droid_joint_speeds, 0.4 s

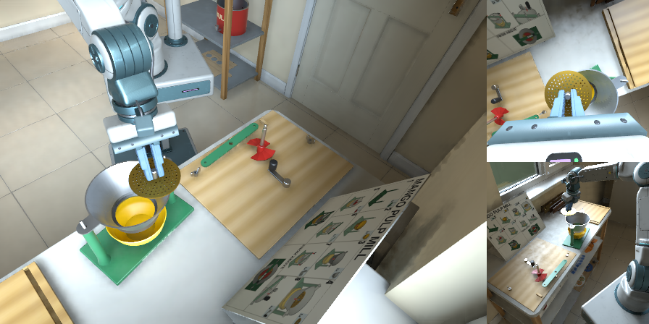R joints 48 39 61 89 142 -59 13, 644 -74 247, 25 3 -97, 10 -99 0, 11. Torso joints 480. Base. Camera 1032 -101 724, -57 32 -76, 39 92 9

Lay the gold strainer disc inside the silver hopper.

[0.18, 0.06, -0.18, 0.36, -0.15, 0.42, 0.15, 1.00, 0.000, 0.000, 0.000, 0.000]
